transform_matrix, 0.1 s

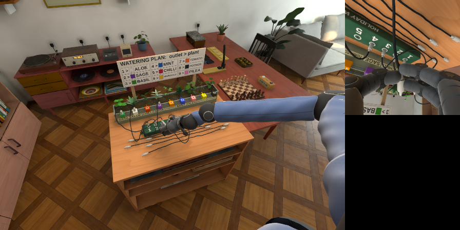R 748 -60 171, 55 42 -72, -67 74 -8, 0, tips 0 -14 159, 15 3 160, -15 12 160. Base. Camera 136 -19 920, 68 -10 -73, -14 -99 0
matrix: -0.496 -0.669 0.553 0.748 -0.529 0.738 0.419 -0.060 -0.689 -0.084 -0.720 0.171; gripper: 0.000; thumb: 0.000 -0.014 0.159; index: 0.015 0.003 0.160; middle: -0.015 0.012 0.160
base: 0.000 0.000 0.000

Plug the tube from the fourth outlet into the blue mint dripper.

matrix: -0.512 -0.593 0.621 0.770 -0.373 0.805 0.461 -0.108 -0.774 0.005 -0.634 0.184; thumb: 0.000 0.002 0.149; index: 0.015 -0.009 0.152; middle: -0.015 -0.002 0.153
